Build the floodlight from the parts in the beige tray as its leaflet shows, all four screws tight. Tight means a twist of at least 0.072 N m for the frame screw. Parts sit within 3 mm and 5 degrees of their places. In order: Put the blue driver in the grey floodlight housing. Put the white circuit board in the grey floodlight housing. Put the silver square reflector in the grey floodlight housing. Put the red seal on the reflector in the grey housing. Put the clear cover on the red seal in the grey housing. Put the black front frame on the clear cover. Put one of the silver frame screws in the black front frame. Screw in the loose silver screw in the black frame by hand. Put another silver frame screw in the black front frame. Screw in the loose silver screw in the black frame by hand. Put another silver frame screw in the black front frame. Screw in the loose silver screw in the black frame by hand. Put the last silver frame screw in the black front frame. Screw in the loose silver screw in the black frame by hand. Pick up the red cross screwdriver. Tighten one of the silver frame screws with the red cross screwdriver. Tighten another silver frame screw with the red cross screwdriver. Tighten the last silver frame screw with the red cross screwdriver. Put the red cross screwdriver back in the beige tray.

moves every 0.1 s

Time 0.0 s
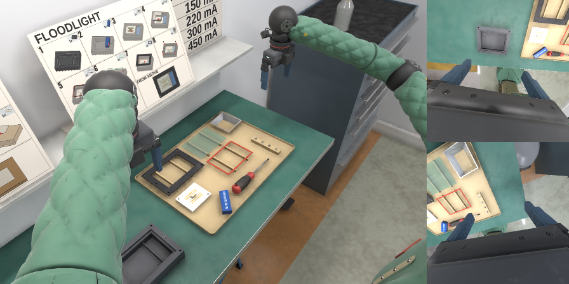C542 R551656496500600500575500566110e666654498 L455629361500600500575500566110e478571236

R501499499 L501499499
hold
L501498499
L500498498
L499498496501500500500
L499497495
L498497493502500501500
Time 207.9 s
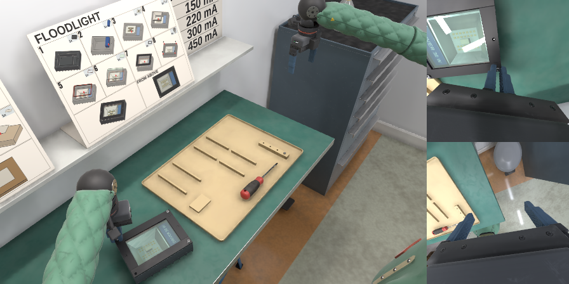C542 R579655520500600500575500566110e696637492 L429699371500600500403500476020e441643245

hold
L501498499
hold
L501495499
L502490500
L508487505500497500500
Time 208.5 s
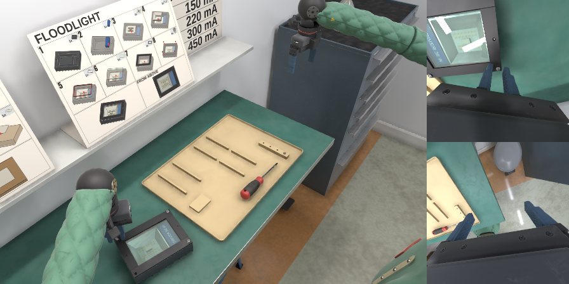C542 R579655520500600500575500566110e697637492 L429697371500600500403500476023e441643245

L519486513500490500500
L531487520500483500503e495488525
L542491527500477500500e494485533
L549494533500473500500e493486540
L553497536500471500495e493487546
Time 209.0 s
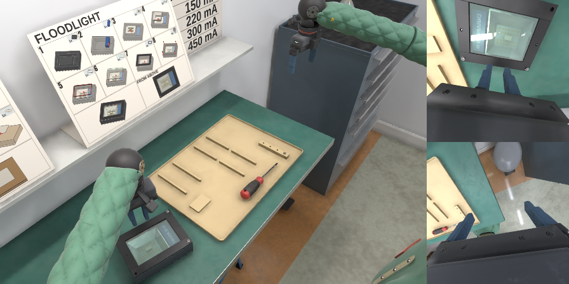C542 R579655520500600500575500566110e697637492 L447692383500600500417500444026e439636257

L554498536500471500500e494488549
L554498535501471500500e496487550
L555498535501471500500e499484554
L552499534500471499500e501485555
L553499536500471499500e503487558
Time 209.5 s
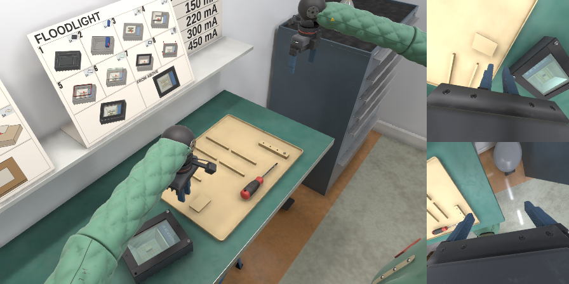C542 R579655520500600500575500566110e697637492 L477692403500600500459500409021e438627283

L552499535500472500500e506487559
L554499535501471500500e510485561
L553498535501471500500e512487560
L552498534501471499500e516487560
L553498535500471499500e519487561
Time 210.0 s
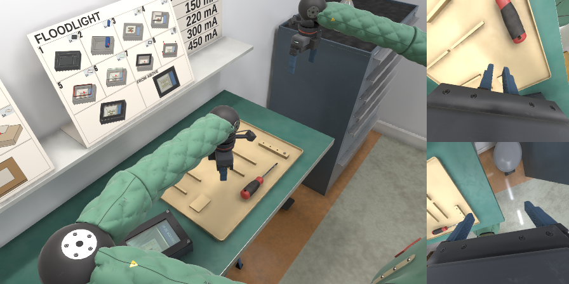C542 R579655520500600500575500566110e697637492 L506692423500600500513500401021e444618314

L552498535500471500500e523489562
L551499534501471500500e525490558
L552498534501471500500e529490558
L553498535501472500500e532490557
L553501535501471499500e535492556
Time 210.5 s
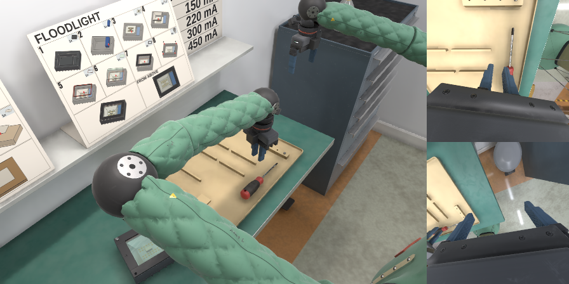C542 R579655520500600500575500566110e696637492 L536692443499600500563500422021e460609345

L549505532501472499500e535496552
L544509529501474500500e534500548
L535513523500478500500e528504539
L526513517501483499500e522507531
L515509510501490500500
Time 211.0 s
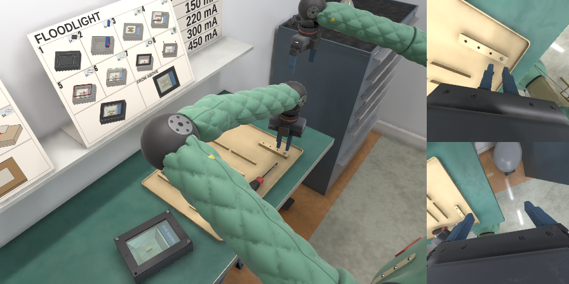C542 R579656520500600500575500566110e696637492 L558698457500600499590500457021e477607367

L507505504501495500500
L503502500
L501499499500499500500
hold
hold
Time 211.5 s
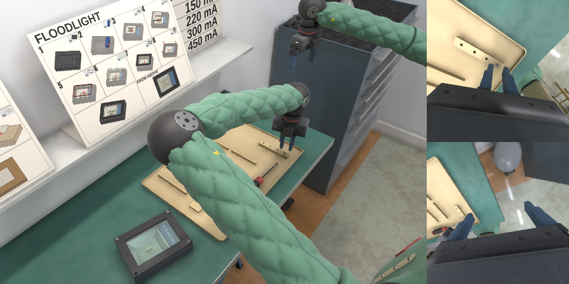C542 R579655520500600500575500566110e696637492 L560700459500600500593500462021e479607369

hold
L499499498
L498499497
hold
hold
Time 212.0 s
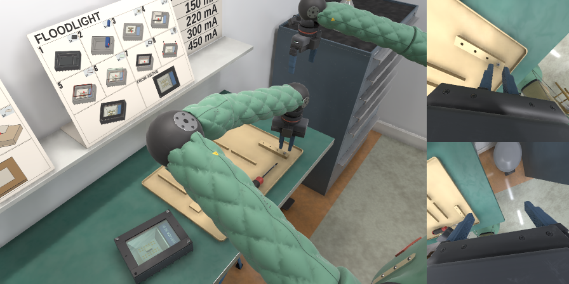C542 R579655520500600500575500566110e696637492 L559700458500600500593500462021e478607369

hold
L500502499
L500506499
L500509499
L500511498
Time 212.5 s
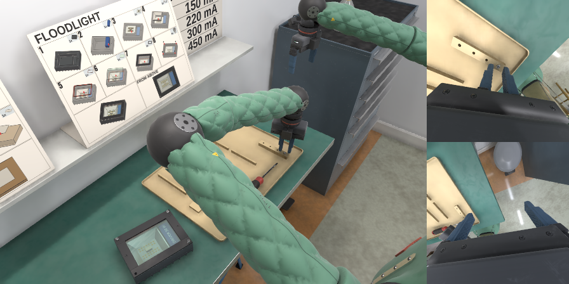C542 R579655520500600500575500566110e696637492 L560704459500600500593500462021e478609370

L500509498
L501506499
L501502499
L500499499500500500486
hold
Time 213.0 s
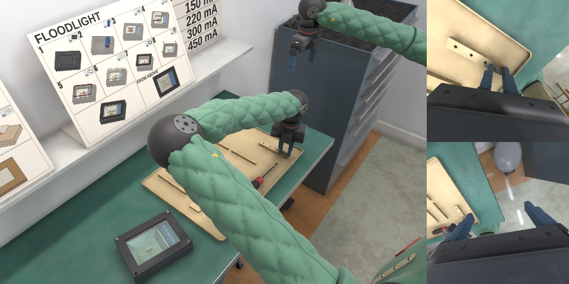C542 R579655520500600500575500566110e696637492 L560706459500600500593500462021e478611371

hold
hold
hold
hold
hold
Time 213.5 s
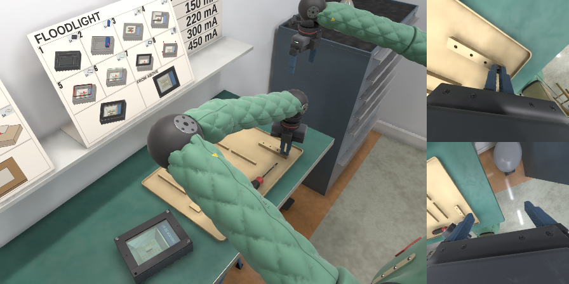C542 R579655520500600500575500566110e696637492 L560706459500600500593500462008e478611371

L500494498e502501502
L499488498e501498500
L495481494501495500500e498494494
L490475488501489500500e494490487
L482472480500482500500e490485478
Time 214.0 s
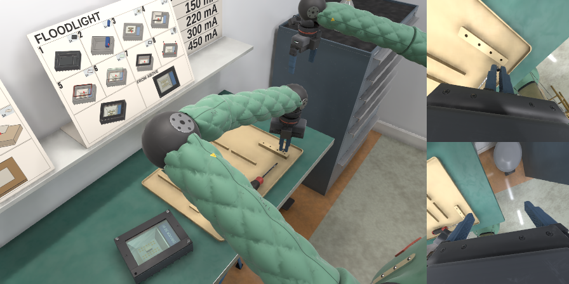C542 R579655520500600500575500566110e696637492 L557698455500600500596500473008e477605366

L473471472500475500500e485481468
L464479463500468500500e481482460
L458488457500464499500e478484453
L455495454499464499500e478488451
L455497453499464500500e479491450
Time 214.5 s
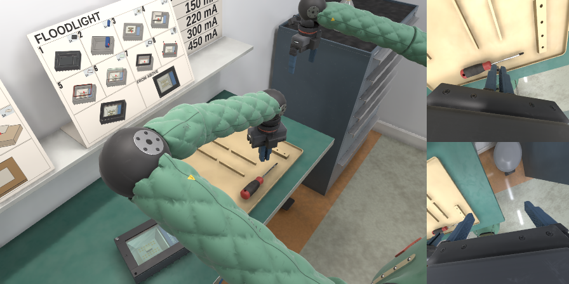C542 R579655520500600500575500566110e696637492 L535690434500600500594500535008e466593340

L455498454500465500500e481493449
L454499453500465500500e483495447
L454499453499465500500e485497447
L454499453499464500500e487499446
L455498453499465501500e489501446
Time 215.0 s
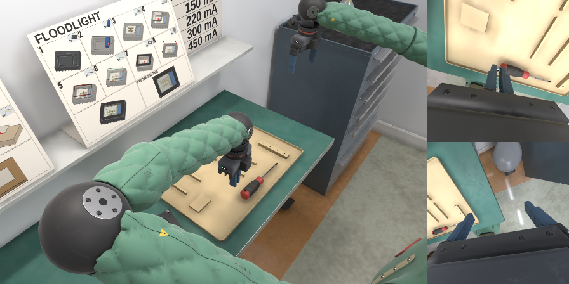C542 R579655520500600500575500566110e696637492 L509690409500600500550499586008e456589307

L455498454499466501500e490503445
L455499455500465500500e493505445
L455499454500465500500e495508444
L454499452499465500500e496511443
L455498453499465501500e498513446
